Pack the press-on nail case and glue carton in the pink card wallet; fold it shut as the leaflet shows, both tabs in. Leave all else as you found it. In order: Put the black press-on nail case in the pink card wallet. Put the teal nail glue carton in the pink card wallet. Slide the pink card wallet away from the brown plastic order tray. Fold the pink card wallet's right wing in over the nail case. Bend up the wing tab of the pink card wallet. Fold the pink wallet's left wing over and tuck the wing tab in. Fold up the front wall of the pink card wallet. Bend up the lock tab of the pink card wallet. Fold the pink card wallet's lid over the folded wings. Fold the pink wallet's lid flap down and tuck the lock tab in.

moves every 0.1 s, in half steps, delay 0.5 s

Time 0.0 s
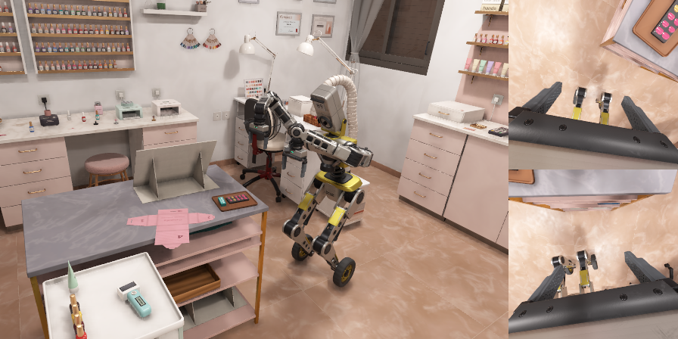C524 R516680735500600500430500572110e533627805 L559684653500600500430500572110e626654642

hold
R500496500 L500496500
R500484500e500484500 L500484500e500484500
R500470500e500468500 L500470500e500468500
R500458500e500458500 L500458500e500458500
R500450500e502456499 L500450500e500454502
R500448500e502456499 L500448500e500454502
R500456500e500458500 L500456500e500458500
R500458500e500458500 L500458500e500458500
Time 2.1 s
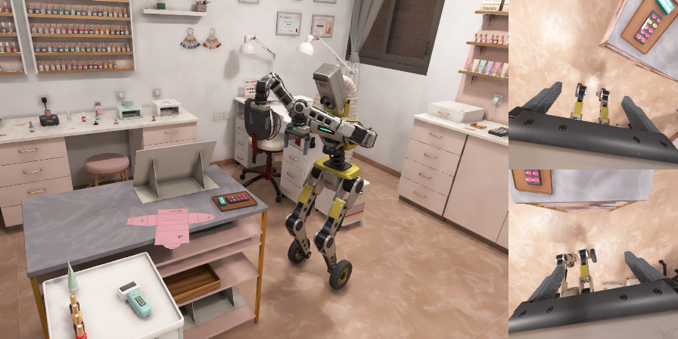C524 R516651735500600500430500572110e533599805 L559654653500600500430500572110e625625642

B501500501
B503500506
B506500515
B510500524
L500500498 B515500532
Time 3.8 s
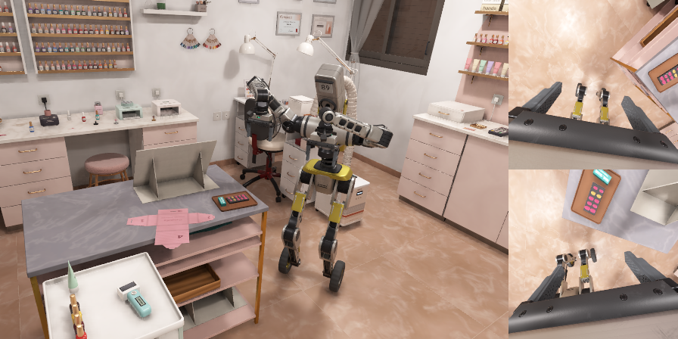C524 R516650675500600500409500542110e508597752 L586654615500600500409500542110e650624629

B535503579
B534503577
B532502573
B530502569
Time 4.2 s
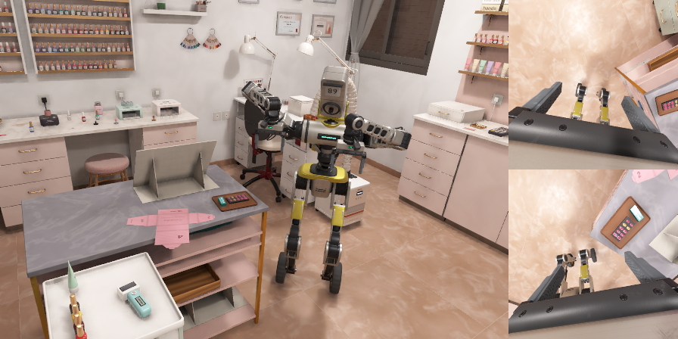C524 R530650633500600500401500515110e502597699 L614654594500600500401500515110e675624625

R500500502 B528502563
B526501558
B523501551
B519501544
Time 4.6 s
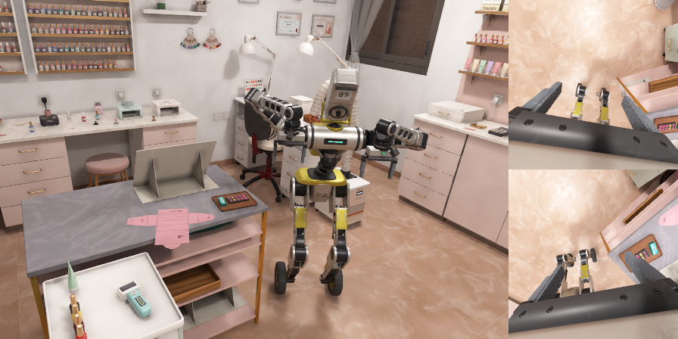C524 R549650604500600500400500495110e507597668 L639654584500600500400500495110e689624626

L498500500 B516500536
B512500528
R496500501 B509500519
B505500510
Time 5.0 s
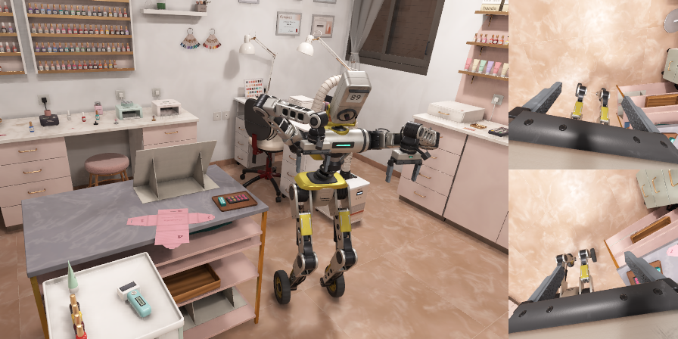C524 R573651580500600500403500474110e520597630 L665654579500600500403500474110e708624632

L498498501
B503500496
B507500489
B512500483
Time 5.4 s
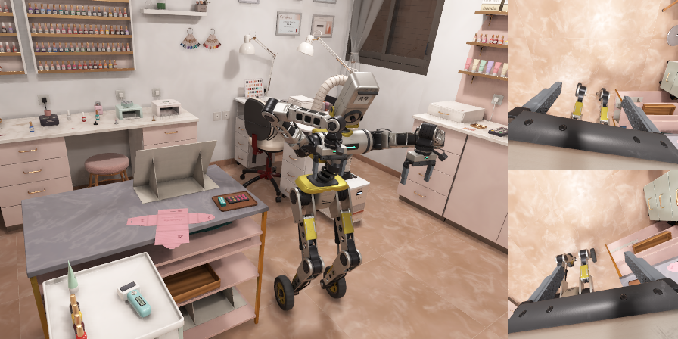C524 R583651572500600500406500466110e526597618 L675654578500600500406500466110e713624634

B517500478
R498500500 B521499473
B525499468
L499500498 B528499462
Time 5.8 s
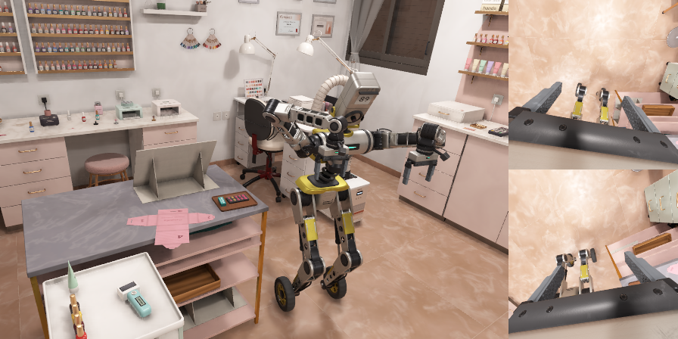C524 R584650571500600500406500466110e527597616 L676654578500600500406500466110e714624634

B532499457
B535499452
B539498447
B542498443
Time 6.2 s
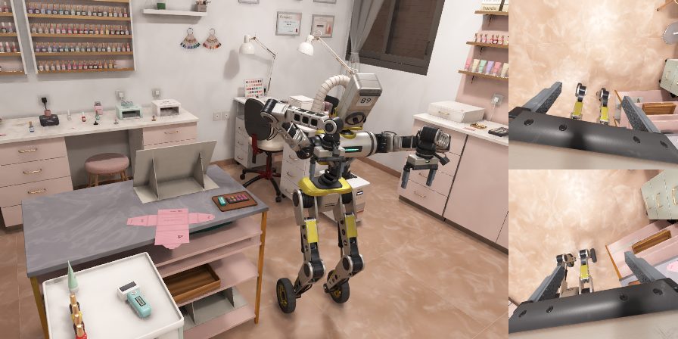C524 R578650566500600500404500473110e525597615 L670654566500600500404500473110e713624621

B545497439
L498502500 B548497435
R498500501 B551497431
B553497428
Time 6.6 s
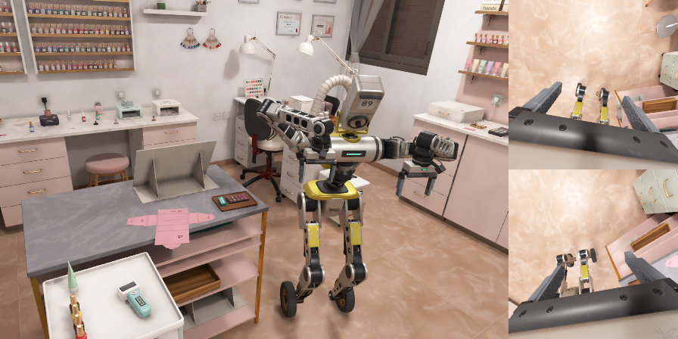C524 R565650558500600500401500488110e520597614 L656654542500600500401500489110e705624588

B555496425
B557495422
L498500500 B558495420
B560496418
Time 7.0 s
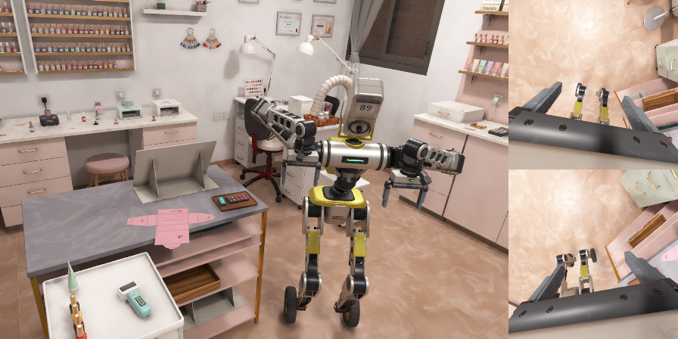C524 R549650551500600500400500505110e515597614 L636654520500600500400500505110e695624562

B561496417
B562495416
B562495415
B563495415
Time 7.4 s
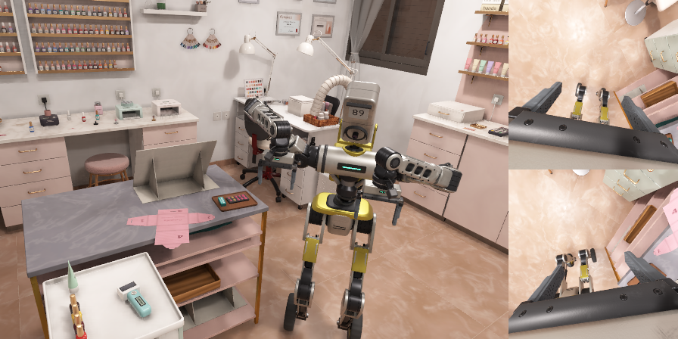C524 R525650546500600500404500528110e507597616 L603654496500600500404500528110e671624523

B563495415
B562495415
B561495415
B561495417
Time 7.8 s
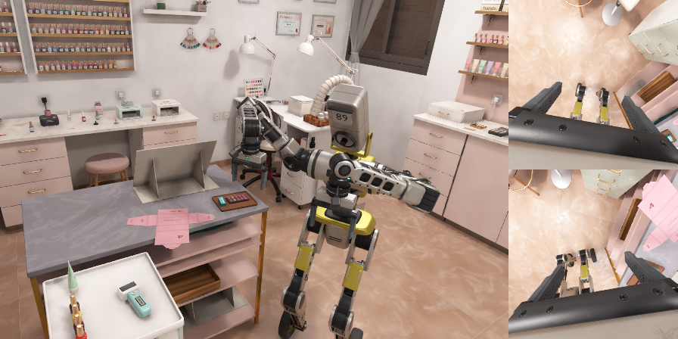C524 R500650547500600500414500552110e500597619 L562654479500600500414500552110e635624489

B560496419
B558496421
B557496423
B555496425
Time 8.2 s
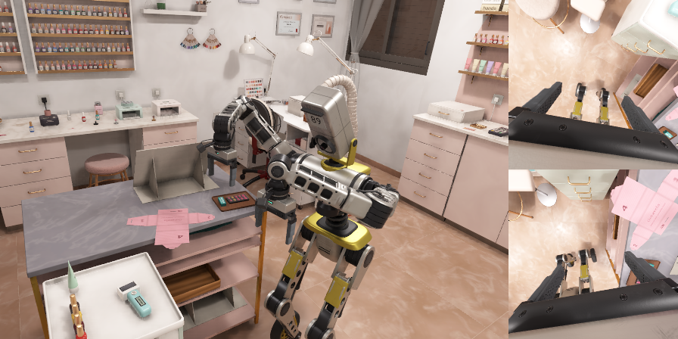C524 R474650555500600500431500572110e493597624 L517654473500600500431500572110e590624463

B552497428
B550497432
L502498500 B547497436
B544498440
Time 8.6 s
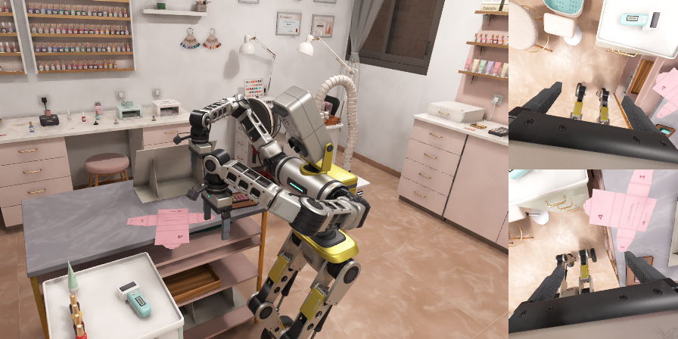C524 R453650568500600500450500587110e488597631 L475654478500600500450500587110e542624451

R500500500 B541498444
B538498448
B535498453
B531499458
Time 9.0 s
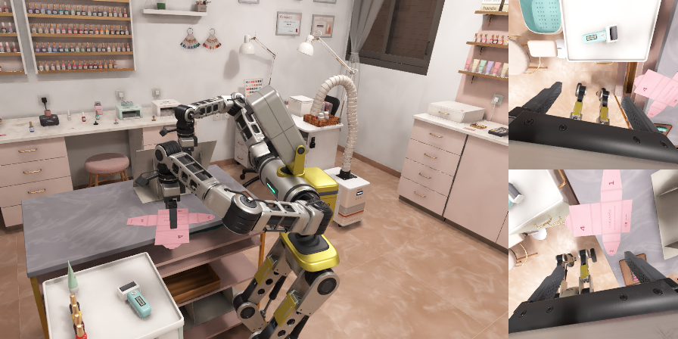C524 R438650583500600500470500595110e485597637 L439654491500600500470500595110e499624450

B527500463
R500500498 L502500499 B523500468
B519499474
B515499480
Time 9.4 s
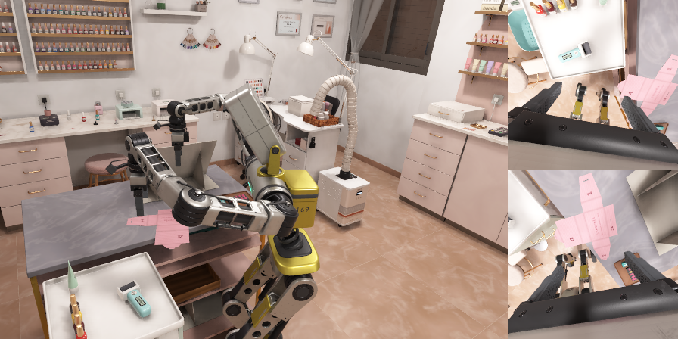C524 R428650597500600500486500599110e484597643 L414654506500600500486500599110e465624456

B511500485
L501500496 B507500491
B503500496
B501500496
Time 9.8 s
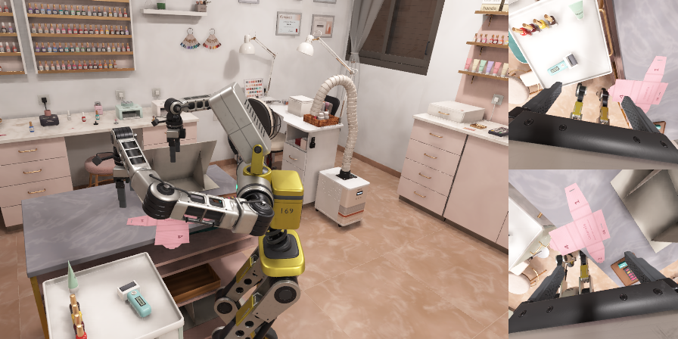C524 R423650607500600500497500600110e483597646 L400654518500600500497500600110e443624463

B500500490
B500500482
B500500475
L500498502 B500500468
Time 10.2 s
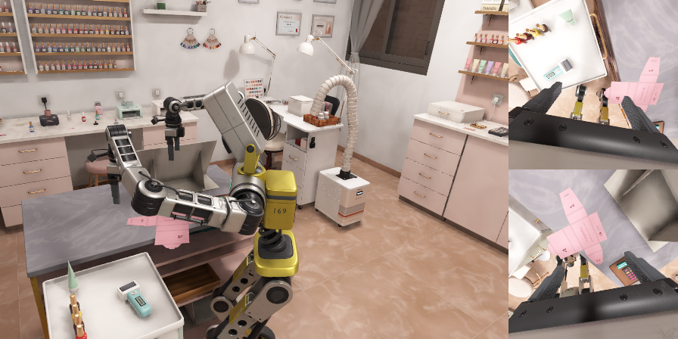C524 R421650611500600500501500600110e483597648 L395654522500600500501500600110e434624467

B500500461
L501500502 B500500455
B500500449
L500500502 B500500444
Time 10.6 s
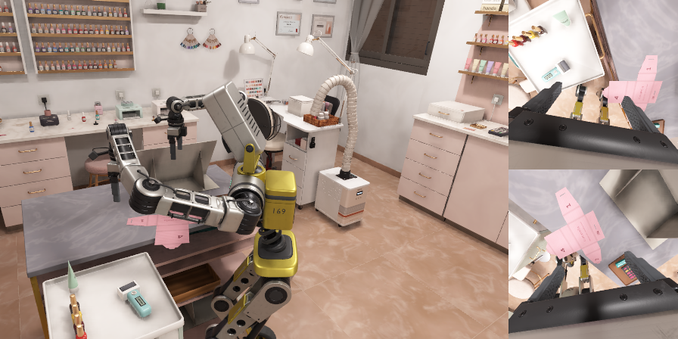C524 R424650614500600500505500600110e486597649 L394654527500600500505500600110e432624469

R501500502 B501500439
B501500434
B500500429
B500500425
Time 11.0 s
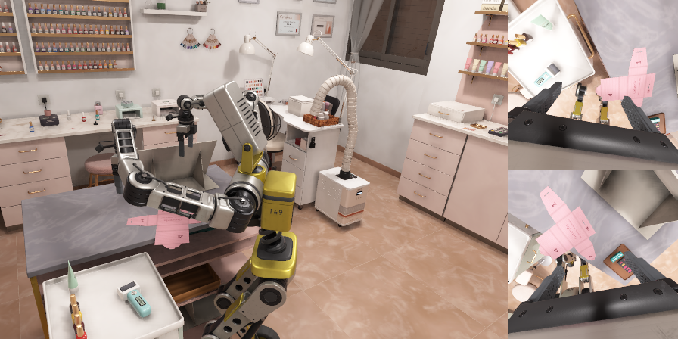C524 R434650625500600500517500599110e499597651 L394654542500600500517500598110e424624479

B500500422
B500500420
B500500419
L502500500 B500500417
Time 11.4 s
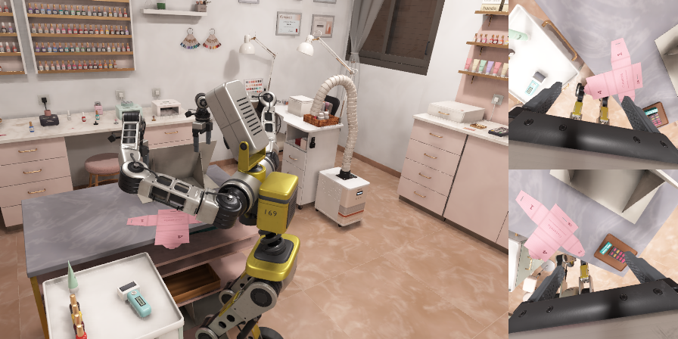C524 R451650639500600500536500593110e519597653 L395654566500600500536500593110e414624498

B500500416
B500500417
B501500418
B501500419
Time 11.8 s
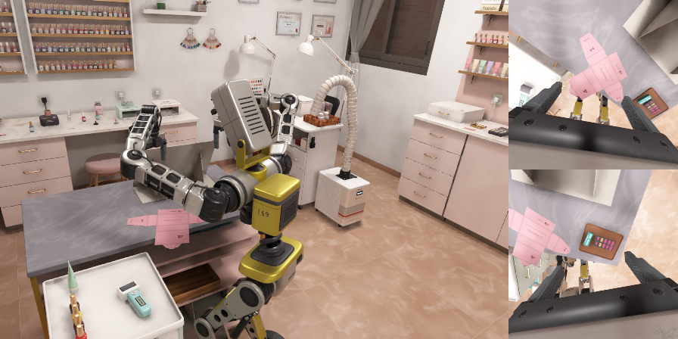C524 R476650652500600500557500582110e545597649 L405654593500600500557500582110e407624522

B500500421
B500500423
B500500427
B500500431
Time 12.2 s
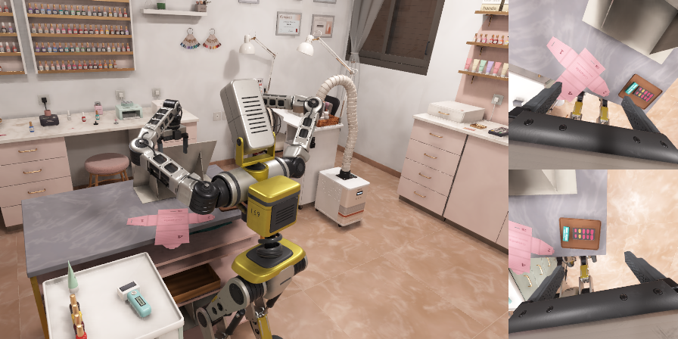C524 R505650658500600500576500565110e571597638 L421654620500600500576500565110e405624550

B500500435
B500500439
L498500500 B500500445
R498500500 B500500451
